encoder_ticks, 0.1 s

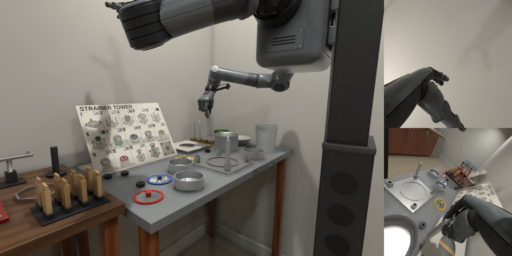R joints 23 46 -19 95 84 -86 -65, 535 -238 198, 0 -1 -100, -1 100 -1, 0, tips 16 36 123, 25 59 125, 6 44 64, -14 43 56. L joints 39 58 -28 122 -5 -59 -20, 653 231 631, 81 59 4, -59 81 -8, 96, tips 17 13 122, 29 -106 123, 6 -107 125, -18 -107 121. Torso joints 792. Base. Camera -131 775 312, 60 -79 -15, -80 -60 0
2314,2567,1833,3129,3006,1074,1314,0,16,36,123,25,59,125,6,44,64,-14,43,56,2496,2703,1724,3442,1992,1379,1816,96,17,13,122,29,-106,123,6,-107,125,-18,-107,121,792,0,0,2048

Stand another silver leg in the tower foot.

2289,2574,1819,3219,3027,1034,1304,0,18,46,120,24,50,122,6,44,64,-13,43,56,2495,2703,1725,3442,1993,1379,1816,96,17,13,122,29,-106,123,6,-107,125,-18,-107,121,792,0,0,2048
